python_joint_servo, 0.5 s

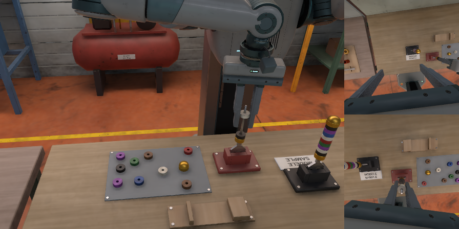R joints 114 40 -103 122 -73 83 -86, 490 -165 904, 0 0 -100, -25 -97 0, 24. L joints 122 28 -89 97 -59 102 -108, 533 112 1102, 0 0 -100, 0 -100 0, 128. Torso joints 550. Camera 1049 -417 1333, -81 10 -57, 13 99 0
right.servo_j([1.982, 0.691, -1.800, 2.130, -1.282, 1.441, -1.505])
right.gripper.move(0.024)
left.servo_j([2.134, 0.491, -1.553, 1.686, -1.038, 1.784, -1.884])
left.gripper.move(0.128)
torso.move(0.550)

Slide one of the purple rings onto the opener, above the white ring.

right.servo_j([1.939, 0.693, -1.818, 2.149, -1.337, 1.415, -1.485])
right.gripper.move(0.034)
left.servo_j([2.135, 0.491, -1.552, 1.687, -1.037, 1.784, -1.883])
